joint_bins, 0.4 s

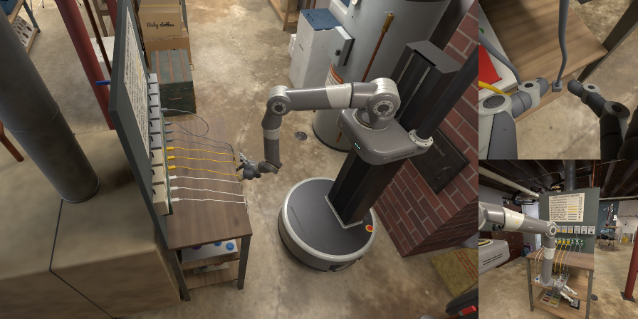R joints 29 96 4 92 32 -66 103, 543 -283 539, 55 -49 -68, -64 -77 4, 26, tips 0 -26 176, 30 125 157, 0 24 178, -30 125 157. Torso joints 816. Base. Camera 893 679 1919, -23 -59 -77, -95 32 3

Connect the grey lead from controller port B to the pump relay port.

128 128 128 128 128 128 128 25 128 132 128 128 128 128 128 123 128 128 128 128 128 128 128 128
